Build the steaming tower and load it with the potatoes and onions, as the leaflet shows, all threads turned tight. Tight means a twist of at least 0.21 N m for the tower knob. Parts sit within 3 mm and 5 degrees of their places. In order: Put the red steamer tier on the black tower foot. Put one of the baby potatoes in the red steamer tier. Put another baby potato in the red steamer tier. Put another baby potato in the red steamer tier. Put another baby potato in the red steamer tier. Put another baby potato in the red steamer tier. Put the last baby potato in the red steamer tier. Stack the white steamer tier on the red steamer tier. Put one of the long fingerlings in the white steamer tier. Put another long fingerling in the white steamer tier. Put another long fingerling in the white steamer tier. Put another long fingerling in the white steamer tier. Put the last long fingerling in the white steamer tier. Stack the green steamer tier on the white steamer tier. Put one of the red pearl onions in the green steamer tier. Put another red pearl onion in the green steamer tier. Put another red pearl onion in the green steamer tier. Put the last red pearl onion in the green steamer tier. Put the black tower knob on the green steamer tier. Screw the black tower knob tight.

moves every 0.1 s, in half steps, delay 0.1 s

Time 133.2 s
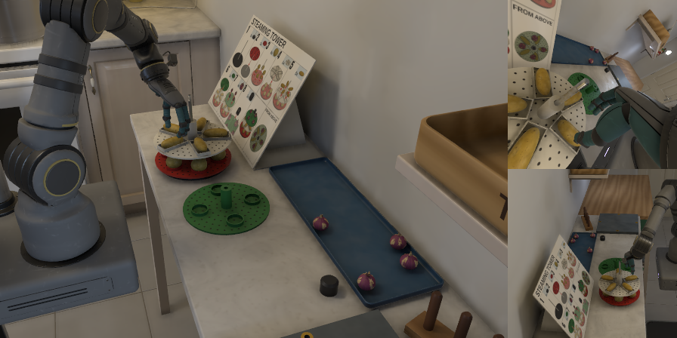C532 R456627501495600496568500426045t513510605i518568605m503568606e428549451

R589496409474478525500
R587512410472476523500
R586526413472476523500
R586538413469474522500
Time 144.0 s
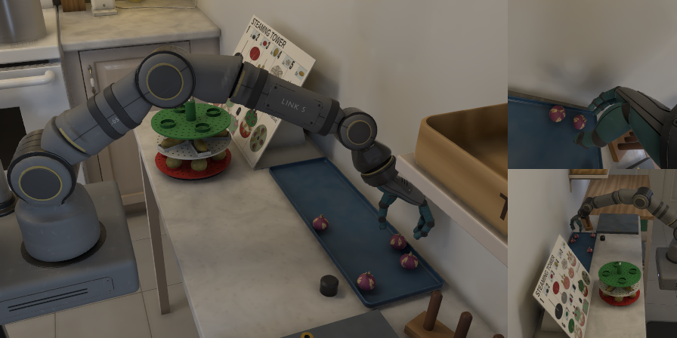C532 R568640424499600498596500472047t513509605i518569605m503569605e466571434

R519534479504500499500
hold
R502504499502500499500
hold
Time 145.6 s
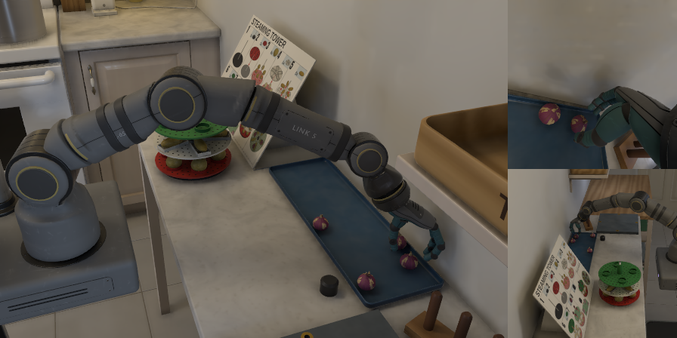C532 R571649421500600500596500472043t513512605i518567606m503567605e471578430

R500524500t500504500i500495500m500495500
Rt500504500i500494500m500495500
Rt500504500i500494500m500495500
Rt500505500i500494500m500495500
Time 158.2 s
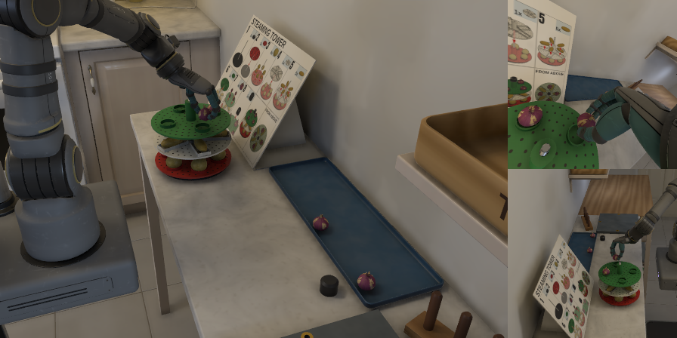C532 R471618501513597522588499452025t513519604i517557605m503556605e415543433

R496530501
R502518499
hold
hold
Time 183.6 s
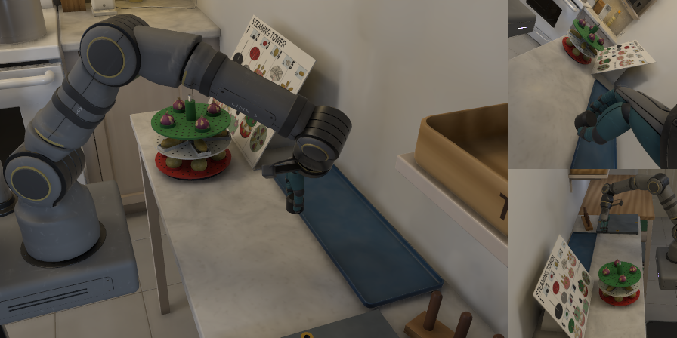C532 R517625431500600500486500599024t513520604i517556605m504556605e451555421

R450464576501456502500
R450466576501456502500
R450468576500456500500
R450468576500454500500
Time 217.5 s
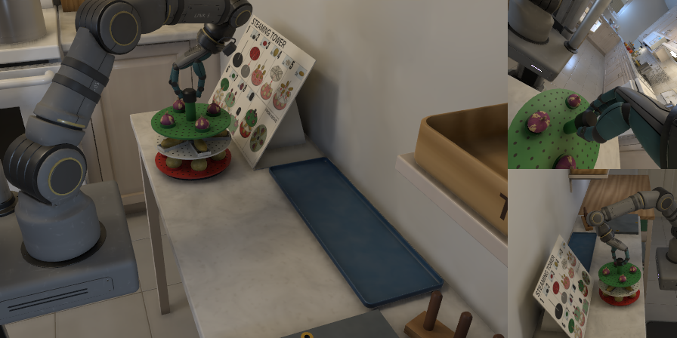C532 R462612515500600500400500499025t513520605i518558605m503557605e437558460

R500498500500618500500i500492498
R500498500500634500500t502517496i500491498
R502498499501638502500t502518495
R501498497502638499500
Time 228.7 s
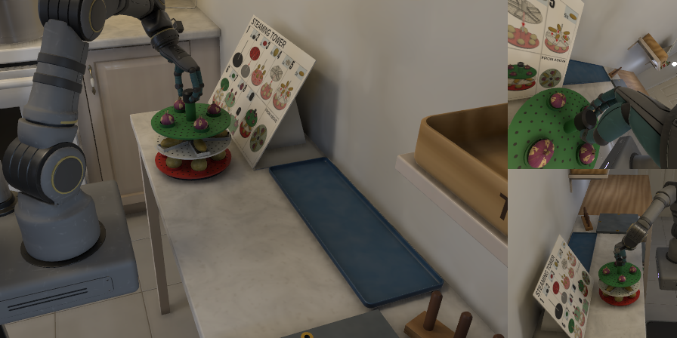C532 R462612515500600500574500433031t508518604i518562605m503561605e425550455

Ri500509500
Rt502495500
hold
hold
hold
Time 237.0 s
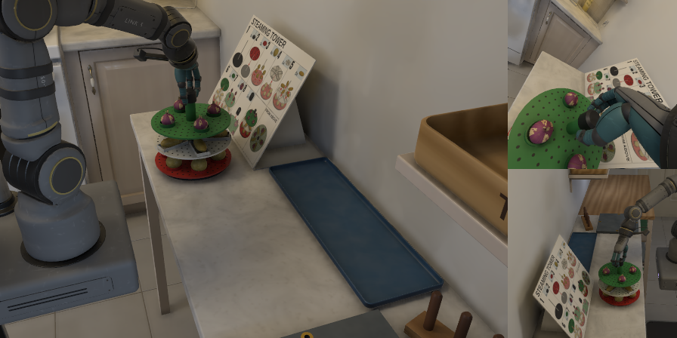C532 R461614515500600500522500598036t512515604i518563605m503564605e415542429

R501534497
R501530497
hold
hold
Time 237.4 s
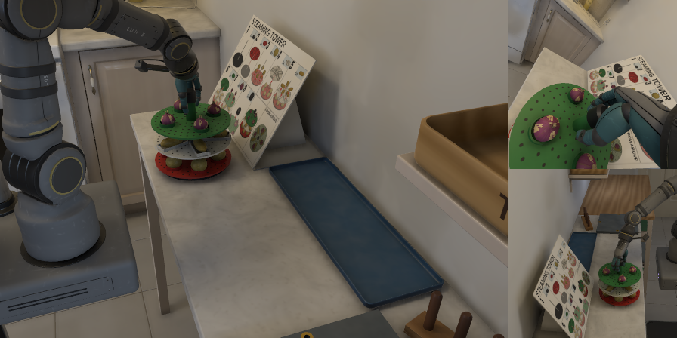C532 R461620515500600500522500598036t512515604i518563605m503564605e416542431

R502500499
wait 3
Rt500501500i500499500m500498500
Rt500504500i500496500m500495500
hold
R502500499500498500500t500504500i500496500m500495500
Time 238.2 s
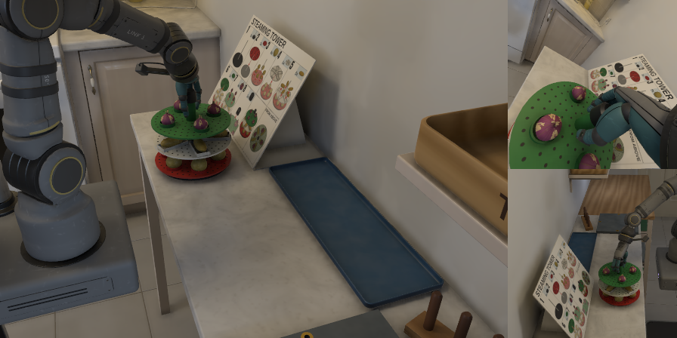C532 R461621515500600500522500598032t512516604i518561605m503561605e416543431

Rt500504500i500496500m500495500
R502500499500500500500i500496500m500495500
Rt500503500i500496500m500495500
R502498499500502500500t500504500i500496500m500495500
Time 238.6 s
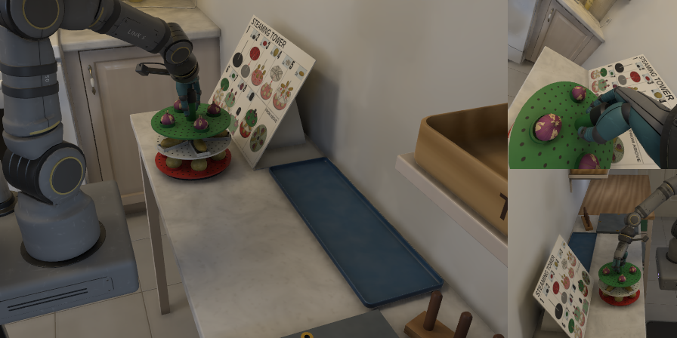C532 R462622515500600500521500598023t513520604i518557605m503555605e416543431

R502498499500506500500i500496500m500495500
R502498499500510500500t500504500i500496500m500500499
R501498497500512500500t500499500i500495500
R501500497500514500500t500504499i500499499m501497498
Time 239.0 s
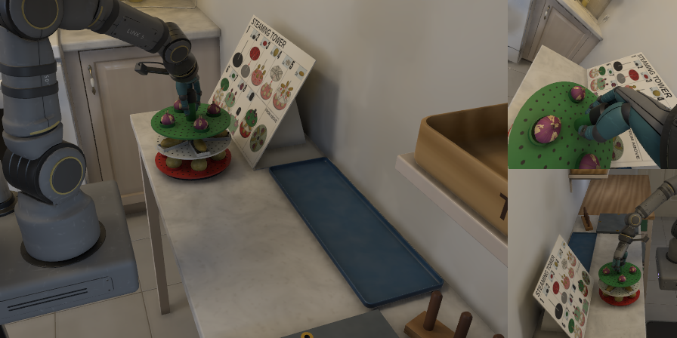C532 R462621515500600500525500597019t513522605i518553605m503553606e416543431

R501500497500512500500t501508498i500496498m501494499
R501500497500510500500t501507499i500498499m500495500
R501498497500506500500i500497499m500496499
Rt501506498i500496499
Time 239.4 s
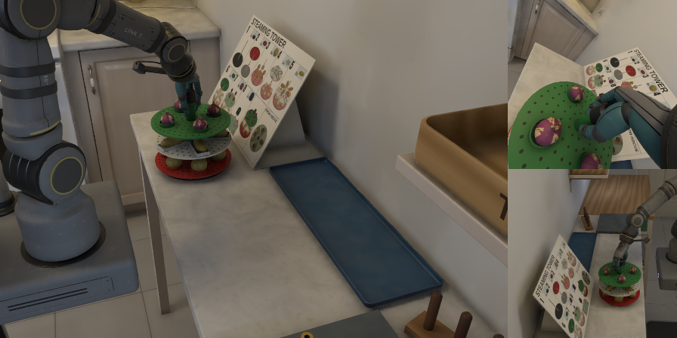C532 R462621515500600500532500595017t513523604i518553605m503553606e416542431

Rm500496498
hold
hold
R501500497500506500500
R501500497500512500500
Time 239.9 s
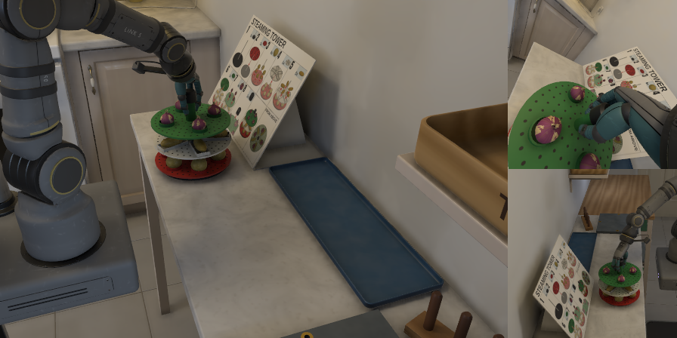C532 R462621515500600500533500595017t513523604i518553605m503553605e415542430

hold
Rt499507499m501496499
Rt499508499i499495499m501495499
Rt500509498i499494498
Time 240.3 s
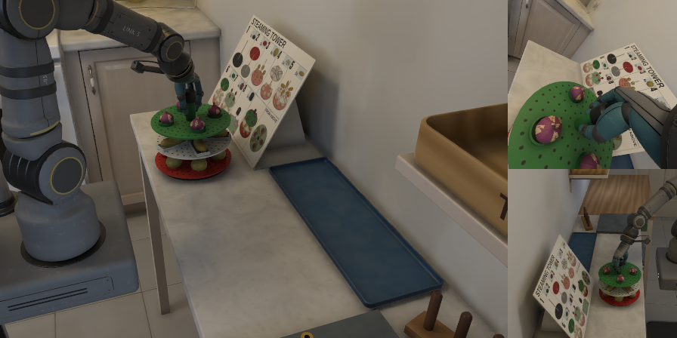C532 R462622515500600500537500593017t513523604i518553605m503553605e415542430

hold
Rt500507498i500495498m500496498
Rt500502500i500499500m500499500
Rt500499500i500501500m500501500
Rt500498500i500502500m500501500
Rt500498500i500502500m500502500
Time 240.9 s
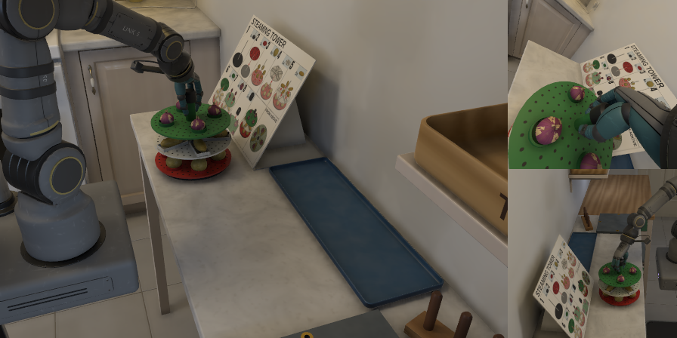C532 R461621515500600500537500593019t513522604i518554605m503554606e415542430

Rt500497500i500502500m500502500
Rt500494500i500506500m500507500
R502498499t500494500i500507500m500509499
Ri500506500m500507499
hold
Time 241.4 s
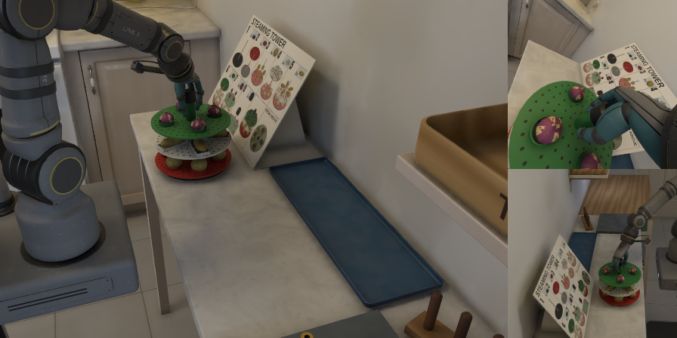C532 R462621515500600500537500593032t513517604i518561605m503562605e415542430

hold
Ri500501500
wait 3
R502498499
R502494499
R502484499
R503474497
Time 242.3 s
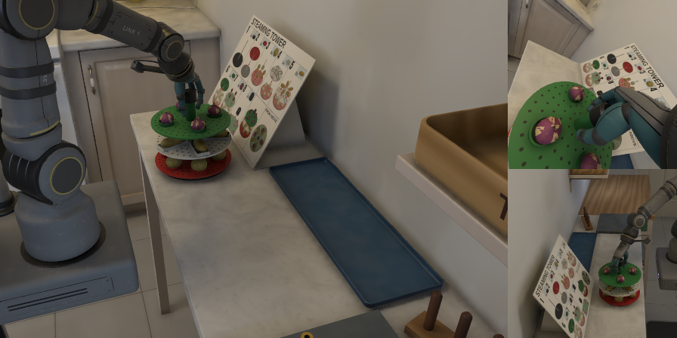C532 R462621515500600500537500593035t513515604i518563605m503564605e415542430

R503468497
R503464497
R504464499
R504468499
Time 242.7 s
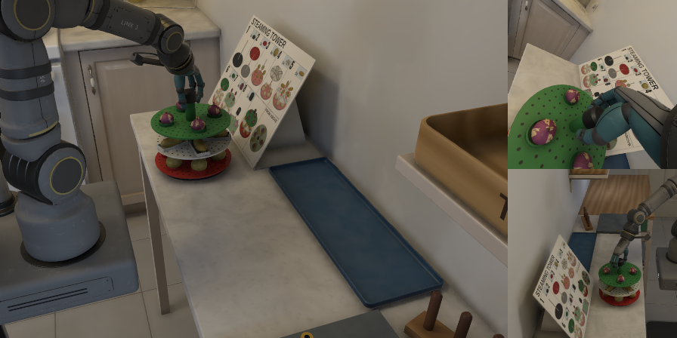C532 R462616515500600500537500593036t513515604i518563605m503564605e414542428

R503478497
hold
hold
hold
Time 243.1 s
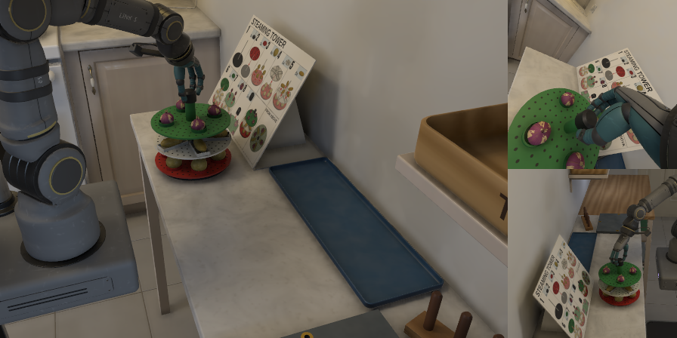C532 R462612515500600500537500593036t513515604i518563605m503564605e413542427

hold
hold
R503500501
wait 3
Rt500503500i500498500m500498500
Rt500505500i500495500m500495500
R502500499500498500500
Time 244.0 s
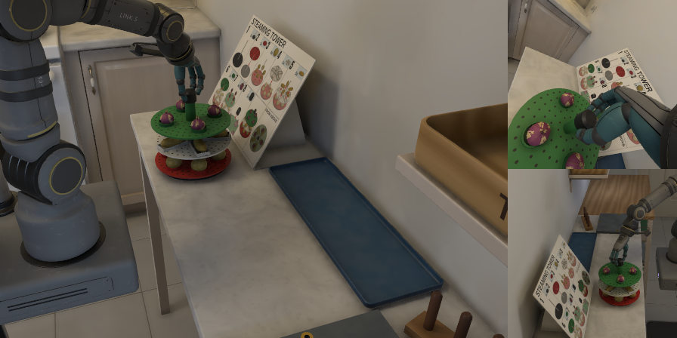C532 R462612515500600500537500593034t513516604i518562605m503563605e413542427

Rt500504500i500495500m500495500
Rt500499500i500501500m500495500
R501500497501498502500
R501500497501500502500t499500500i500499500m500501500
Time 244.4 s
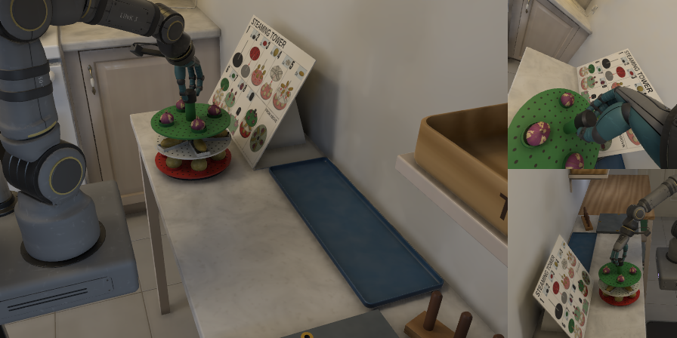C532 R462612515500600500537500593028t513518605i518560606m503557605e413542428

R501500497500508500500t500509498i499493499m500498499
R499500498500532500500t501515497i499489498m500496499
R499500498500558500500t501511498i499492498m500496499
R501500497500580500500t501512497i500490497m500495498
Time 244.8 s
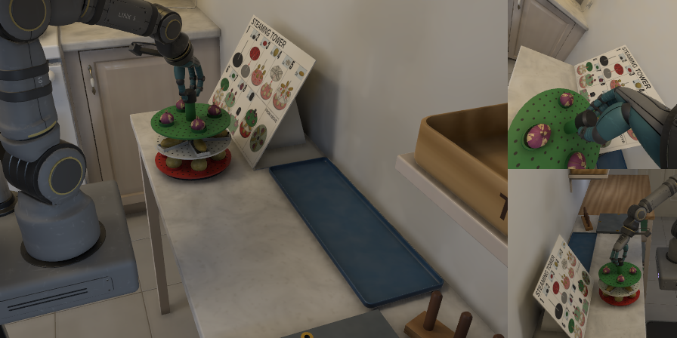C532 R462612515500600500545500589025t512521604i518559605m503558605e413542427

R501500497500592500500t502514496i499489497m501494498
R501500497500602500500t502518495i499486496m501493497
R501500497499614498500t502520494i499485496m501492497
R502500499499624498500t502522493i499483495
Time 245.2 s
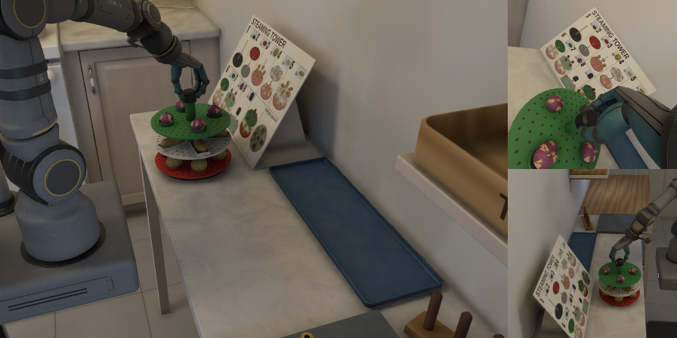C532 R462612515499600500585501552024t513521604i518559605m504557605e412542429

R501500497499628498500e542516581
R501500497501618497500i499484495
R501500497499594498500
R501500497499562498500
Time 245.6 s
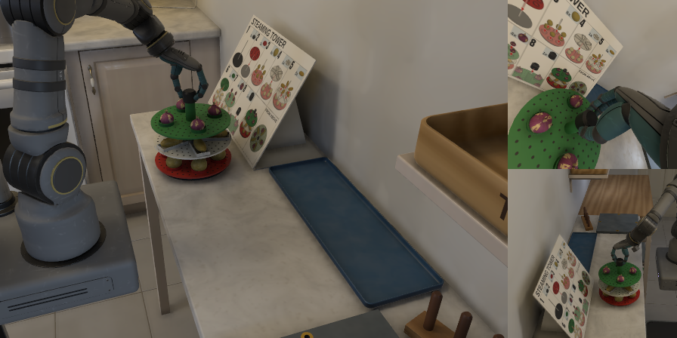C532 R462612515500600500599500483024t512521604i518558605m504557605e418544441

R501500497500532500500
R501500496
Rt505522493
hold
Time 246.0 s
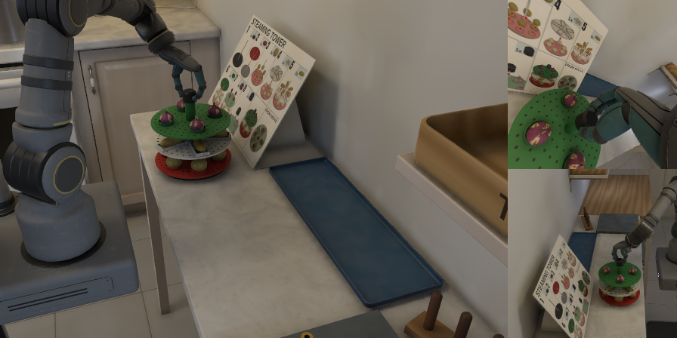C532 R462612515500600500593500463024t511521604i519558605m504557605e421546447

hold
hold
R501500497500526500500
R501500497500554500500
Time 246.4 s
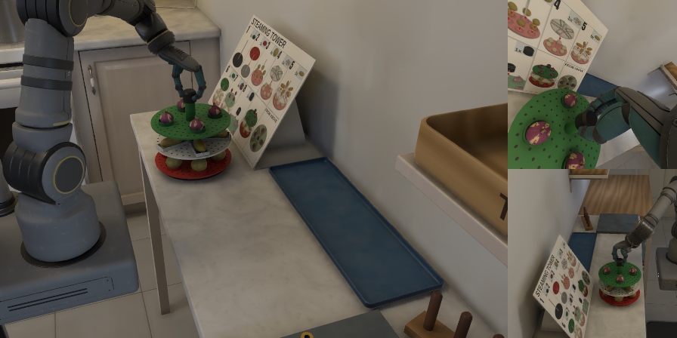C532 R462612515500600500593500463024t513521604i519558605m504557605e421546447

R499500498500578500500
R499500498500584500500
R499500498500578500500
R499500498500564500500t507522492
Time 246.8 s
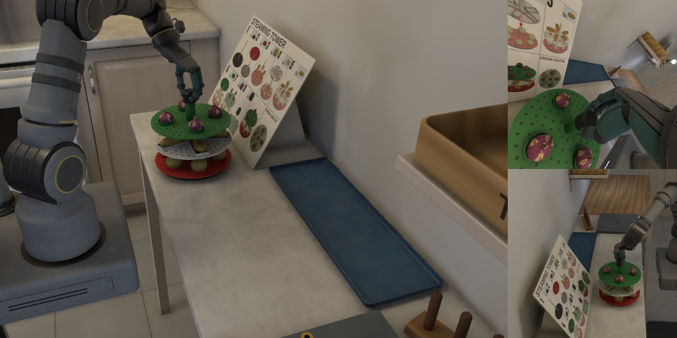C532 R462612515500600500568500427023t510522604i519558605m504557604e424551455

R501500497501542502500
Rt510522493
R501498497
Rt511522493
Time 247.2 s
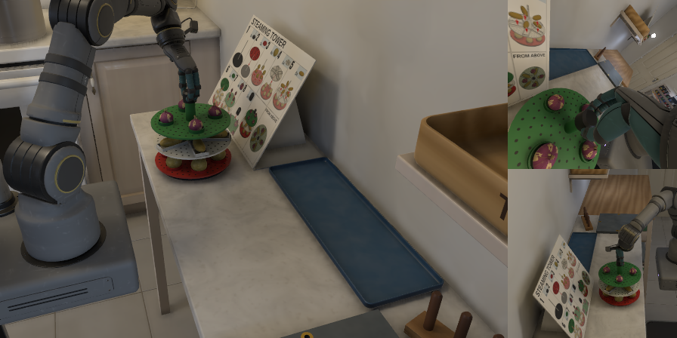C532 R462613515500600500549500413022t508522604i519557605m504556604e426554461

hold
Rt512522492
hold
hold
R503498497500502500500t513522492m499494498
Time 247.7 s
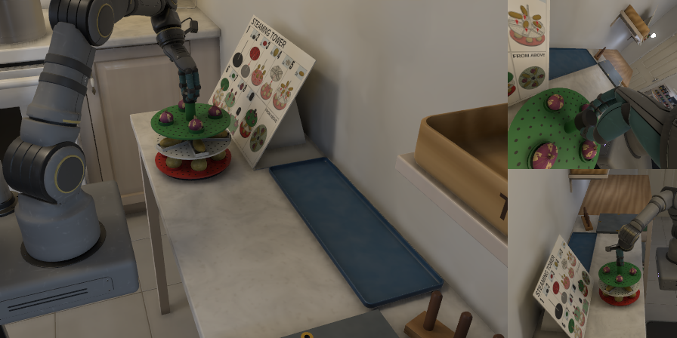C532 R462613515500600500550500413022t509522604i519557605m504556604e427555461

hold
hold
Rt506512497i498492498m500498499
Rt499500500i500499500m501501500
